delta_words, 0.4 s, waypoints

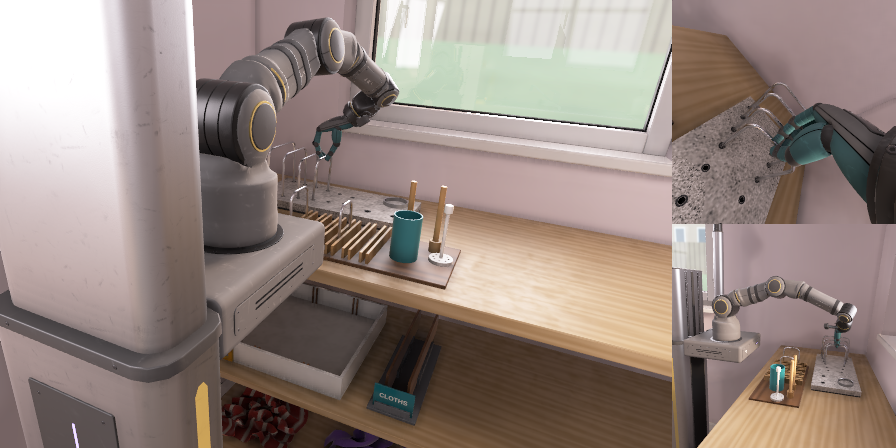R -12 258 1126, -12 99 7, -93 -13 33, 2, tips 13 32 104, 18 47 104, 4 46 102. Base. Camera 388, 2 37 93, 100 -6 0

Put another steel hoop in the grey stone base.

R left 5 down 11 away 3 ccw 2 close 2t500506498i499497498m500497499 B500500500
